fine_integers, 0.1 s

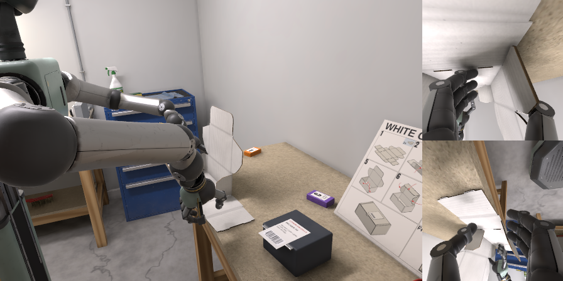R 484 -237 915, 26 48 -84, -96 19 -19, 54, tips 0 -38 145, 23 34 147, 0 34 147, -23 34 146. L 568 90 901, 26 -72 -64, 97 18 19, 55, tips 0 37 145, 23 -34 146, 0 -36 147, -23 -36 147. Base. Camera 315 -934 1367, 26 91 -33, 95 -30 -7
48398,-23655,91535,-16968,19608,2674,5418,0,-3808,14525,2303,3397,14652,0,3380,14680,-2303,3360,14639,56800,8967,90079,15667,17158,-5017,5469,0,3675,14488,2303,-3448,14587,0,-3564,14651,-2303,-3571,14668,0,0,0

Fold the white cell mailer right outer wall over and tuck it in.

53544,-23077,91600,-17426,19780,1680,4005,0,-3108,14524,2303,2897,14652,0,2880,14680,-2303,2860,14639,56651,9102,88182,15778,17081,-4735,5194,0,3346,14444,2303,-4348,14987,0,-3600,14654,-2303,-3534,14664,2,-12,-1
